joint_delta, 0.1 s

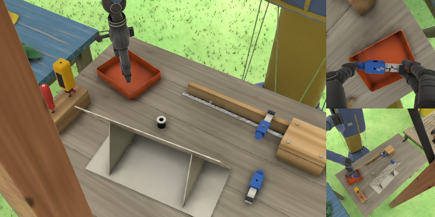R joints 115 45 -128 103 -67 13 -89, 766 -346 89, 0 0 -100, -58 -81 0, 114, tips 0 -71 177, 15 65 178, -15 65 178. Torso joints 680. Camera 1431 461 1043, -47 -44 -76, -65 76 -4

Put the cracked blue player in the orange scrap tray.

R499501500501501498501485t500508501i500494501m500494501
